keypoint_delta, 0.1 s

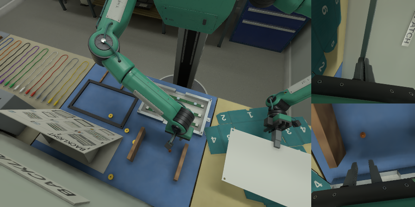R 80 735 230, 0 100 1, -92 0 38, 27. L 469 653 164, -37 0 -93, 1 -100 0, 1. Base. Camera 1549, -3 87 49, 100 3 0

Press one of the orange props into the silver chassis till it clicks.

R475504459500500499500500499 L500500500500504500500495500 B500500500
